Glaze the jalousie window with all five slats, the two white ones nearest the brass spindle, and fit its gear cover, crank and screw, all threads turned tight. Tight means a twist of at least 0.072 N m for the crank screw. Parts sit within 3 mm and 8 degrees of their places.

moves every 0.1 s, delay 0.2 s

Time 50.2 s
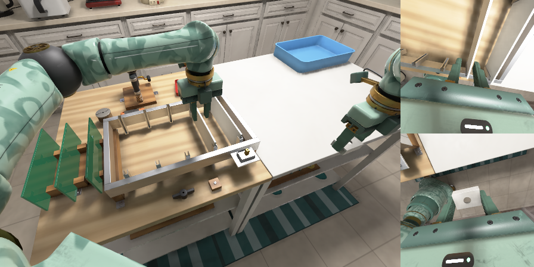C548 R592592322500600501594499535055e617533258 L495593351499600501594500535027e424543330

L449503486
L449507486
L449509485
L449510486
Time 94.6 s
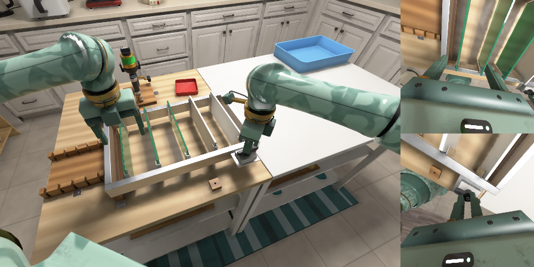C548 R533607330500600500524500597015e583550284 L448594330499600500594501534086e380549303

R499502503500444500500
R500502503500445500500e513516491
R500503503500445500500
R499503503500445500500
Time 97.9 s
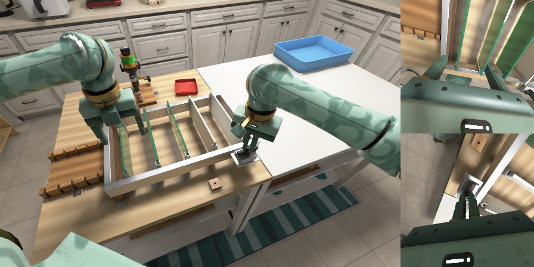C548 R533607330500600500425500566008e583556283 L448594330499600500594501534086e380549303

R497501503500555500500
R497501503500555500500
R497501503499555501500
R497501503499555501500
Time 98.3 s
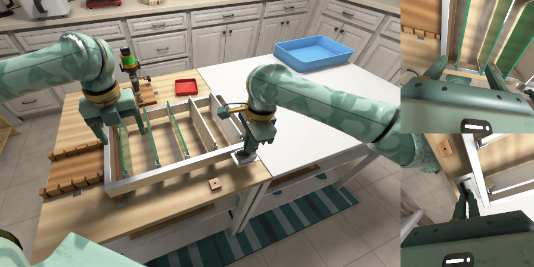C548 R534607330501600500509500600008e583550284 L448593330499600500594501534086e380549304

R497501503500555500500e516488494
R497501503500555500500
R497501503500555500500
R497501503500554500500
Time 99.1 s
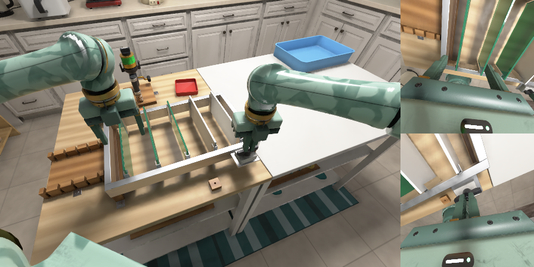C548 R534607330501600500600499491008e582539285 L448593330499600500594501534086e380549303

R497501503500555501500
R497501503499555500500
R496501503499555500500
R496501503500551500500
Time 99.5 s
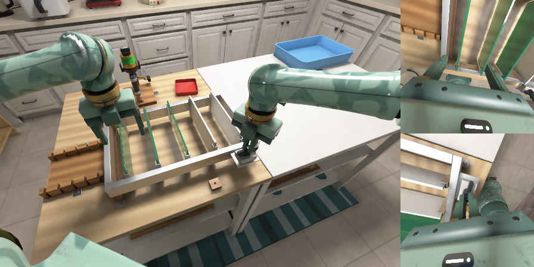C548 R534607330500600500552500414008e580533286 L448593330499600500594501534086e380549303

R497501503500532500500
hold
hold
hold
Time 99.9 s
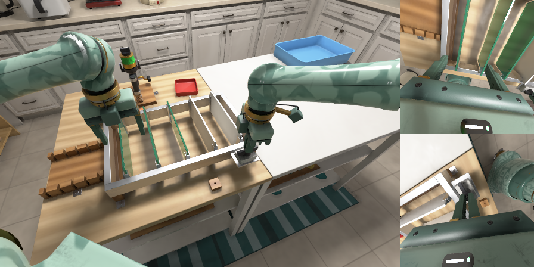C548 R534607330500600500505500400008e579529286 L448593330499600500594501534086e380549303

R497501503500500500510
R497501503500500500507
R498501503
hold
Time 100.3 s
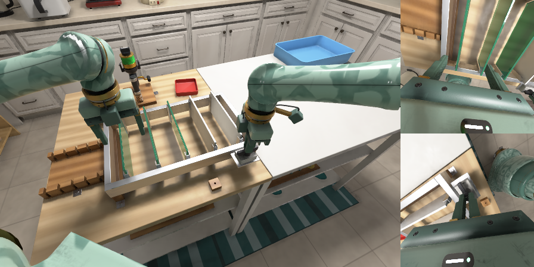C548 R533607330500600500504500400018e579529286 L448593330499600500594501534086e380549303

R500502503500487500500
R500502503500465500500
R500502503500449500500
R499502503500445500500
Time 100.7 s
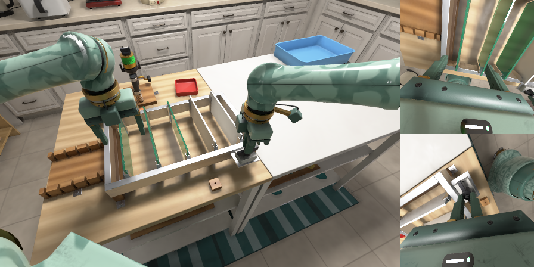C548 R533607330500600500528500404015e580531286 L448593330499600500594501534086e380549303

R500502503500446500500
R500502503500445500500
R499502503500444500500
R500502503500445500500
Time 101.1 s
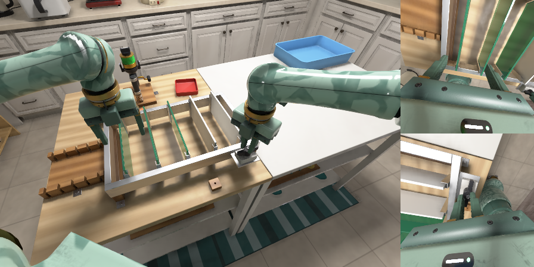C548 R533607330500600500585500447015e582537285 L448593330499600500594501534086e380549303

R500502503500445500500
R500502503500445499500
R499502503500445499500
R499502503500446500500
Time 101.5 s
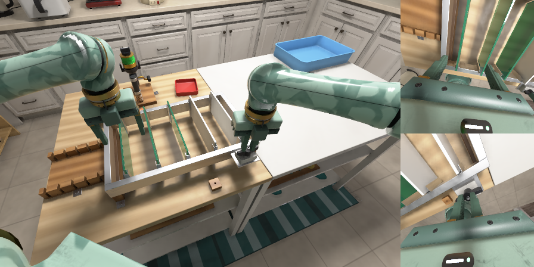C548 R533607330500600500592500538015e583544285 L448593330499600500594501534086e380549303

R499502503500445500500
R500502503500445500500
R499502503500444500500
R499502503500445500500
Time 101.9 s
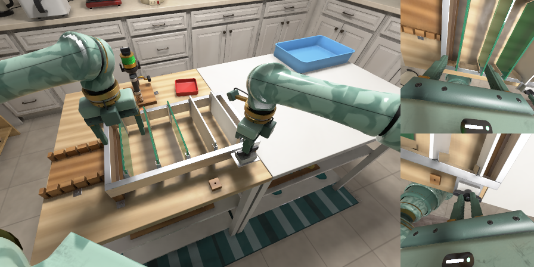C548 R533607330500600500543500590015e583549284 L448593330499600500594501534086e380549303

R499502503500445500500
R499502503500445500500
R499502503500445500500
R500502503500445500500
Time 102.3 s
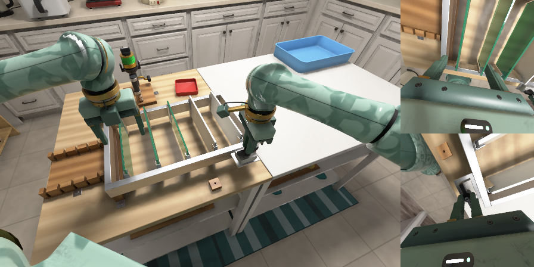C548 R533607330500600500462500593015e583555284 L448593330499600500594501534086e380549303

R500502503500446500500
R499502503500445500500
R499502503500445500500e511516490
R500502503500445500500
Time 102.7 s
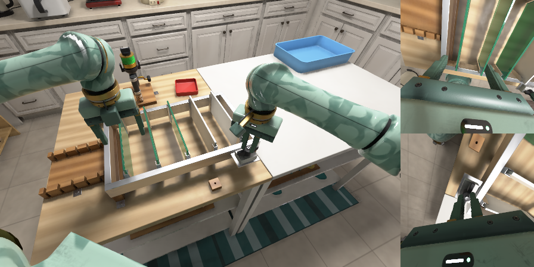C548 R533607330500600500403500524015e582560283 L448593330499600500594501534086e380549303

R499502503500445500500
R499502503500445500500
R499502503500445500500
R499502503500446500500
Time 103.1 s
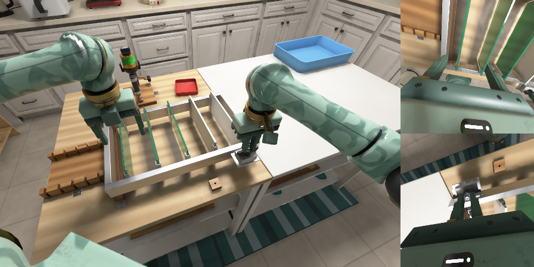C548 R533607330500600500418500443015e580566282 L448594330499600500594501534086e380549303

R499502503500457500500e510514490
R499502503500480500500
R499502503500495500500
hold
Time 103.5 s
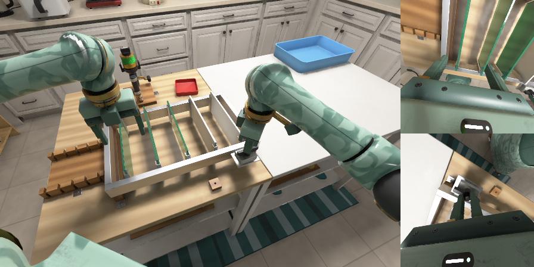C548 R533607330500600500463500407015e578570281 L448594330499600500594501534086e380549303

hold
R499502503500501500485
hold
hold
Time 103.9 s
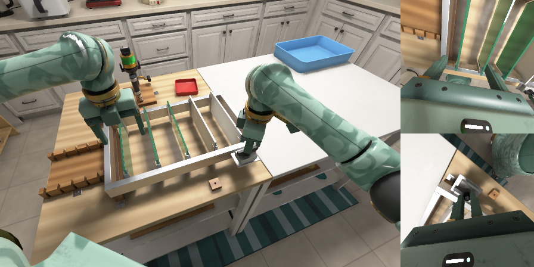C548 R533607330500600500464500407012e578570281 L448593330499600500594501534086e380549303

hold
R499502503500504500500
R499502503500523500500
R499502503500544500500
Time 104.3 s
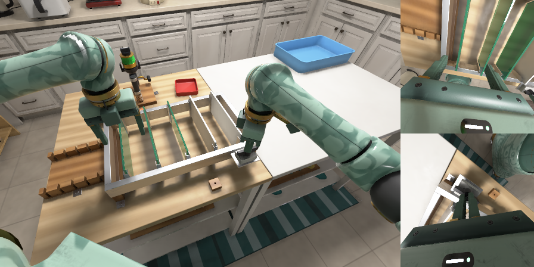C548 R533607330500600500461500408008e578570281 L448593330499600500594501534086e380549303

R499502503500553500500
R499502503500555500500
R499502503499554500500
R499502503500555500500
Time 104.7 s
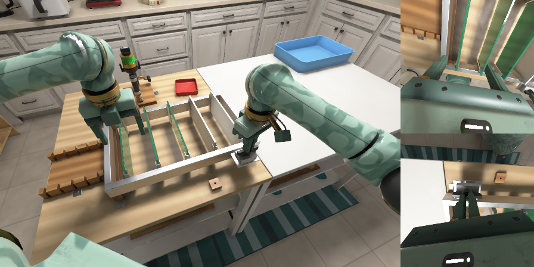C548 R533607330500600500409500458008e580564282 L448593330499600500594501534086e380549303

R498502503500556500500e519491494
R498502503500555500500
R498502503500555500500
R498502503500555500500
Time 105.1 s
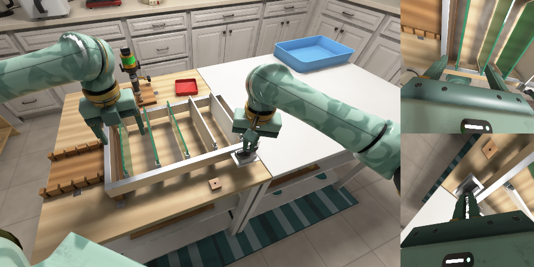C548 R533608330500600500408500539008e582559283 L448594330499600500594501534086e380549304

R498502503500555500500
R497501503500554500500
R497501503500555501500
R497501503500555501500
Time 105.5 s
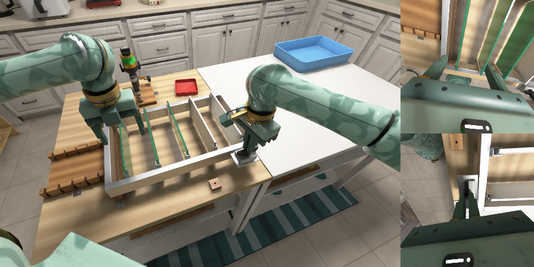C548 R533608330501600500467500595008e583554284 L448594330499600500594501534086e380549304

R497501503499555500500
R497501503499555500500
R497501503500555501500
R497501503500555500500
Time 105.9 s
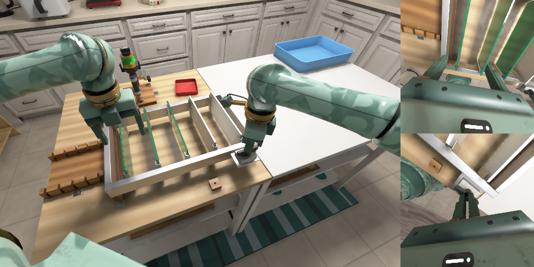C548 R534608330501600499549500587008e583548285 L448594330499600500594501534086e380549304

R497501503500555500500
R497501503500554500500
R497501503500555500500
R497501503500555500500
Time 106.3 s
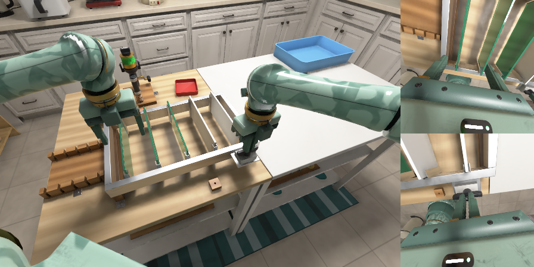C548 R534608330501600500597499523008e583542285 L448594330499600500594501534086e380549304

R497501503500555500500
R497501503500555500500
R497501503500555500500
R496501503500555500500
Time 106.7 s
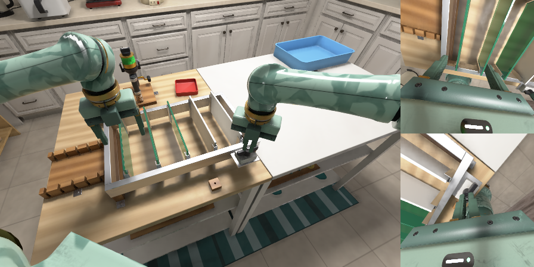C548 R534608330501600500582499442008e581535286 L448594330499600500594501534086e380549303

R496501503500555500500
R496501503499551501500
R497501503500531501500
R497501503500511500500
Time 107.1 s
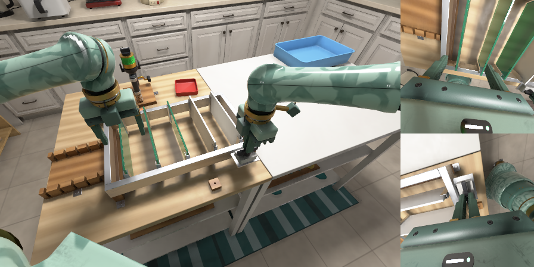C548 R534608330500600500509500400008e579529286 L448594330499600500594501534086e380549303

hold
hold
R497501503500499500510
R497501503500499501507
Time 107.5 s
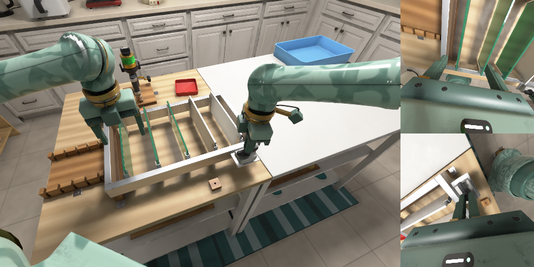C548 R534608330501600500504500400008e578528286 L448594330499600500594501534086e380549303

hold
hold
R500502503500496499500
R499502503500477499500
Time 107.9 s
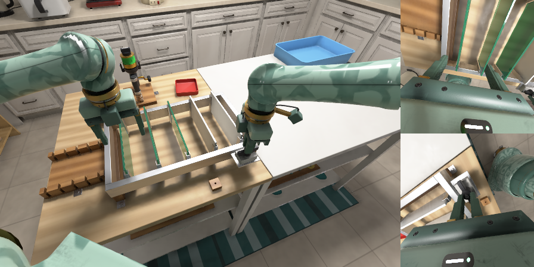C548 R533607330500600500505500400015e579528286 L448594330499600500594501534086e380549303

R499502503500456500500
R500502503500446500500
R500502503500444500500
R500502503500444500500
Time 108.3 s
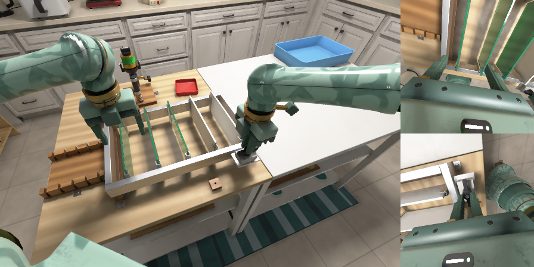C548 R533608330500600500556500417015e581533286 L448594330499600500594501534086e380549303

R500502503500445500500
R499502503500445500500
R500502503500446500500
R500502503500445500500
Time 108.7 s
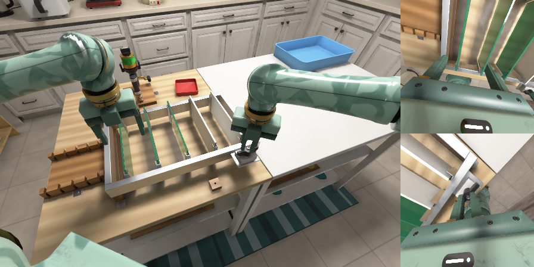C548 R533607330500600500599500487015e583540285 L448594330499600500594501534086e380549303

R500502503500445500500
R499502503500445500500
R499502503500445500500
R499502503500445500500
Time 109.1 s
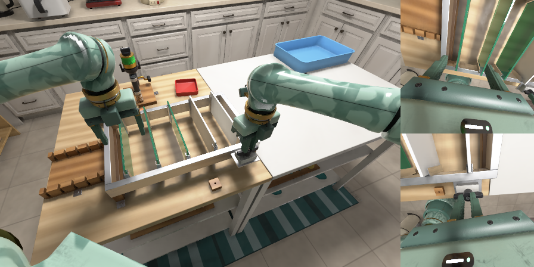C548 R533608330500600499569501572015e583546285 L448594330499600500594501534086e380549303

R500502503501445500500
R500502503501445500500
R499502503500445500500
R499502503500445499500
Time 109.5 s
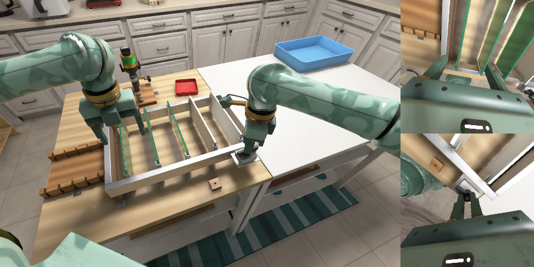C548 R533607330500600500493500600015e584551284 L448594330499600500594501534086e380549303

R499502503500445500500
R499502503500445500500e514516490
R499502503500444500500
R499502503500445500500
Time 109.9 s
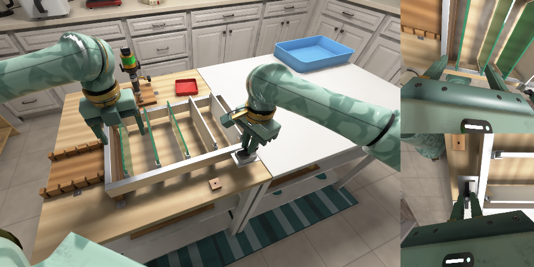C548 R533607330500600500421500561015e582557283 L448594330499600500594501534086e380549303

R500502503500445500500
R500502503500445500500
R499502503500445500500
R499503503500445500500
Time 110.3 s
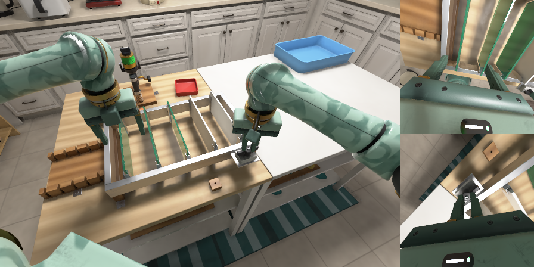C548 R533607330500600500400500493015e581562282 L448594330499600500594501534086e380549303

R499502503500445500500e510516490
R499502503500445500500
R499503503500449500500
R499502503500468500500
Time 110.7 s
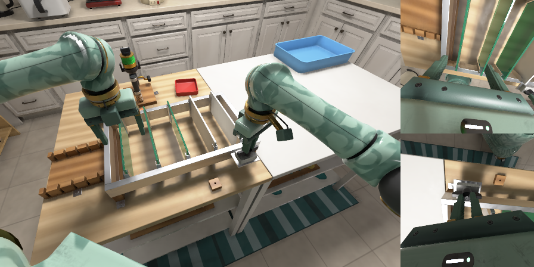C548 R533607330500600500439500421015e579568281 L448593329499600500594501534086e380549303

hold
hold
R499502503500500500500
R499502503500500500485
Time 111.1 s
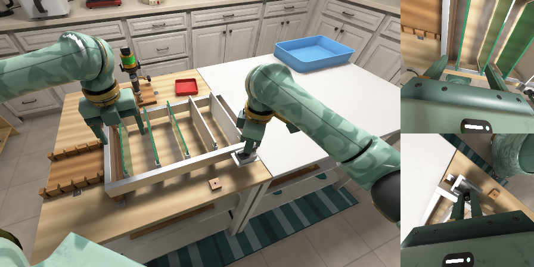C548 R533607330500600500464500407015e578569281 L448593329499600500594501534086e380549303

hold
hold
hold
R499502503500513500500
R499502503500535500500
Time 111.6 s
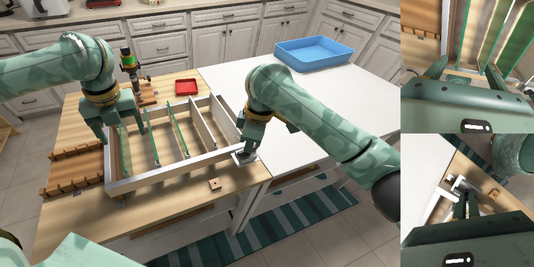C548 R533607330500600500464500407008e578569281 L448593329499600500594501534086e380549303

R499502503500550500500
R499502503500554500500e520491495
R499502503500555500500
R499502503500555500500
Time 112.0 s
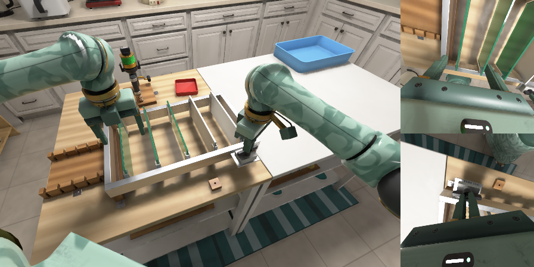C548 R533607330500600500414500448008e580565282 L448593330499600500594501534086e380549303

R499502503500555500500
R498502503500555500500
R498502503500555500500
R498502502500556500500
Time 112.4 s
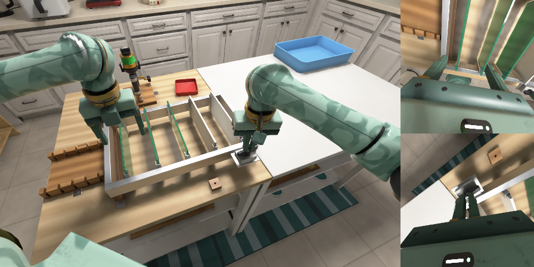C548 R533607330500600500402500519008e582560283 L448594330499600500594501534086e380549304

R498502503500555500500
R498502503499555501500
R497502503500555501500
R497502503500555500500
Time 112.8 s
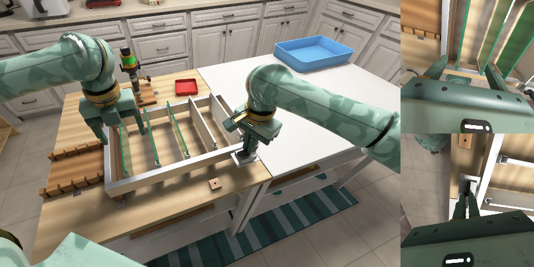C548 R533607330501600500448500586008e583554284 L448594330499600500594501534086e380549304

R497502503499555500500e516489495
R497502503499555500500
R497502503500554500500
R497502503500554500500
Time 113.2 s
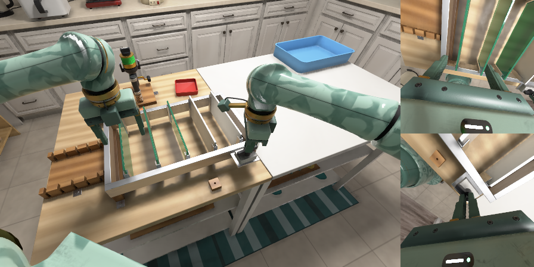C548 R534607330500600500530500595008e583548285 L448593330499600500594501534086e380549304

R497502503500556500500
R497502503500555500500
R497501503500555500500
R497501503500555500500
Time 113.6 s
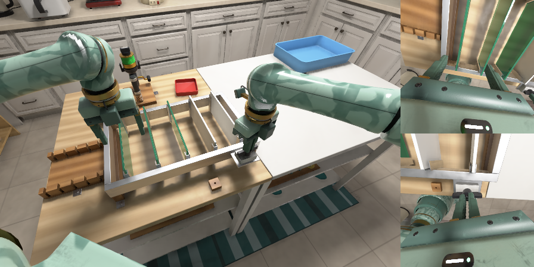C548 R534607330501600500591500542008e583542285 L448593330499600500594501534086e380549304

R497501503500554500500
R497501503500555500500
R497501503500555500500
R496501503500555500500
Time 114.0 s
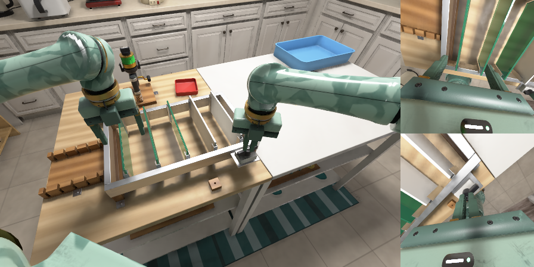C548 R534607330501600500587499451008e582536286 L448593329499600500594501534086e380549303

R496501503500555500500
R496501503500555501500
R497501503500542501500
R497501503499520500500
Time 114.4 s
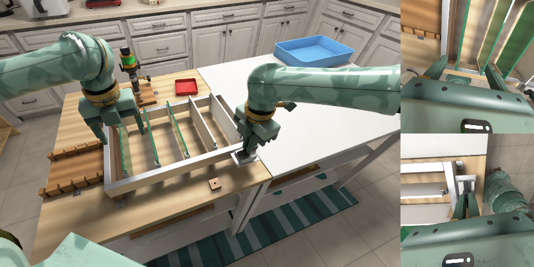C548 R533607330501600500532500405008e579530286 L448593329499600500594501534086e380549303

hold
R497501503500500500500
hold
hold
